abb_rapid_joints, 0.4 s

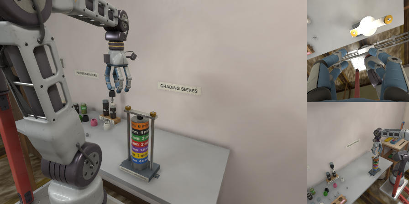R joints -12 -18 115 0 84 121, 549 57 420, 0 0 -100, -32 -95 1, 53, tips 18 -35 147, 18 34 147, -18 34 146, -18 -34 147. Torso joints 430. Base. Camera 6 -414 599, 83 46 -32, 49 -87 3
MoveAbsJ [-11.9,-18.3,114.8,-0.2,83.8,120.8], vmax, fine, tool0;
g_MoveTo 52.8;
Set_thumb [18.1,-34.6,146.5];
Set_index [18.4,34.3,146.6];
Set_middle [-18.4,33.8,146.3];
Set_ring [-18.4,-34.2,146.7];
Set_torso [429.7];
Set_base [0.0,0.0,0.0];

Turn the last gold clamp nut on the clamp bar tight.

Stop;
